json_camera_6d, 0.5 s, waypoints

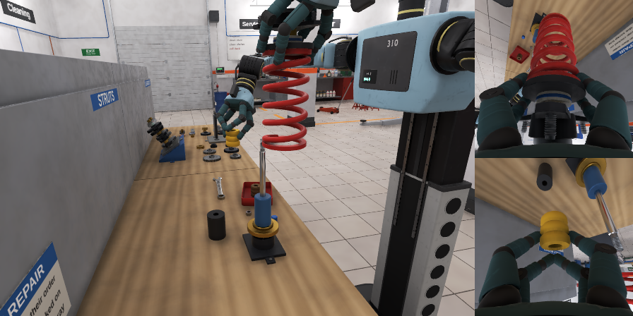R -22 -78 783, -30 92 -24, 84 14 -52, 33, tips 19 -23 130, 19 26 132, -19 5 125, -19 -5 125. L 85 -186 466, -32 69 65, -75 24 -62, 66, tips 20 38 130, 19 -44 131, -19 -43 131, -19 43 131. Base. Camera 1264, -3 -95 -31
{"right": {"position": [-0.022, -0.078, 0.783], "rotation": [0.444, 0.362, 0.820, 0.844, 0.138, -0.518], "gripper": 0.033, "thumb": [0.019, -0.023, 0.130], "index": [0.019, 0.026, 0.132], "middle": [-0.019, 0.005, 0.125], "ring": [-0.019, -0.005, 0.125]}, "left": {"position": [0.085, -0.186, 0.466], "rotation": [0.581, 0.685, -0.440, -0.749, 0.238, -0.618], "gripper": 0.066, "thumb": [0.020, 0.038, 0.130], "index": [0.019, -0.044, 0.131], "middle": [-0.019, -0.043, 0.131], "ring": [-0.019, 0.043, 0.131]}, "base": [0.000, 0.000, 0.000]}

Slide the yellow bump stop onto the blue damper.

{"right": {"position": [0.032, -0.142, 0.691], "rotation": [0.399, 0.354, 0.846, 0.879, 0.114, -0.463], "gripper": 0.018, "thumb": [0.019, 0.015, 0.110], "index": [0.019, -0.029, 0.091], "middle": [-0.019, -0.026, 0.099], "ring": [-0.019, 0.026, 0.099]}, "left": {"position": [0.087, -0.191, 0.464], "rotation": [0.580, 0.685, -0.441, -0.749, 0.236, -0.619], "gripper": 0.051, "thumb": [0.019, 0.001, 0.119], "index": [0.019, 0.017, 0.104], "middle": [-0.019, 0.016, 0.105], "ring": [-0.019, -0.016, 0.105]}, "base": [0.000, 0.000, 0.000]}
